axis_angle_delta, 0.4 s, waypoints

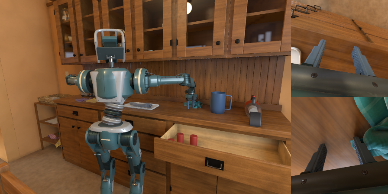R 464 -569 201, -4 5 -100, 70 -71 -6, 56. L 403 246 297, 0 0 -100, 25 97 0, 56. Base. Camera -1034 -477 599, 96 21 -20, 21 -98 -3

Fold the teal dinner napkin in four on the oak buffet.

right position: -2.2 0.6 -0.2; rotation: 0.07 0.02 1.00 4.5; gripper: 5.6
left position: 0.0 0.0 0.0
base: 0.0 0.0 0.0
